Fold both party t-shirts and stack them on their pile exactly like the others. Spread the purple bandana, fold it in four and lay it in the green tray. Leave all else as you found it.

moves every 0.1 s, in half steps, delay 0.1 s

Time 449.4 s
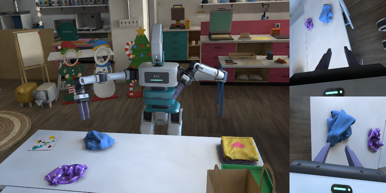C521 R389705675515593467474472408063e405657766 L544675686443579475520542588051e639655739

R490540510506530492500
R493544509506528492506
R492548507506528492500
R493548505505530494505
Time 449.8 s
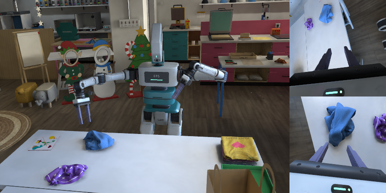C521 R386714678513594468452478415074e402661770 L544675686443579475520542588051e639655739

R496550502505530494500
R497552500505528491500
R500556497502520494500
R502560494501510498500
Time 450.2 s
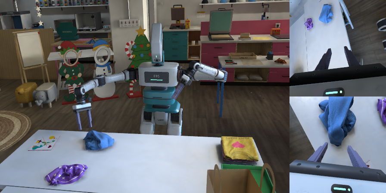C521 R385726678512594469433484428079e401665771 L544675686443579475520542588051e639655739

R505558491
R506550489
R505538491500500500500
R503528492
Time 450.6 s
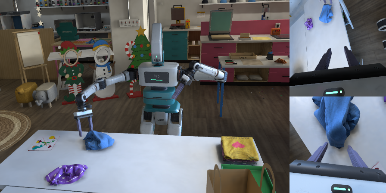C521 R386738677511594469429486431079e403671769 L544675686443579475520542588051e639655739

R502516497
hold
hold
hold
